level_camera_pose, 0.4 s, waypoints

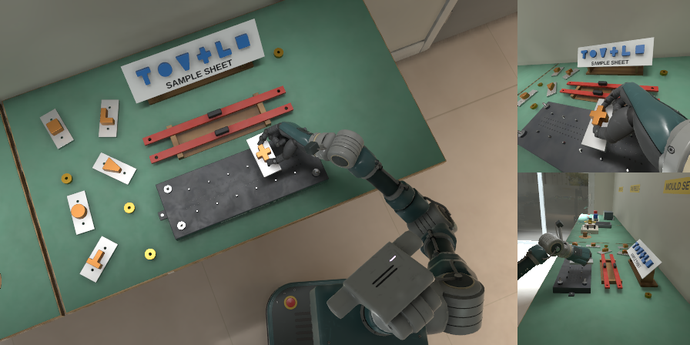R 17 1376 445, -70 65 -30, -40 -1 92, 25, tips 14 18 124, 16 72 125, 6 45 63, -10 42 56, -22 41 51. Base. Camera 1485, 0 96 27, 100 0 0
R504844361430565470460499592025t500500500i500500500m500500500r500500500l500500500 B500500500

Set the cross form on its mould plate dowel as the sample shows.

R497853350429565471462500593010t503517497i501485497l501499500
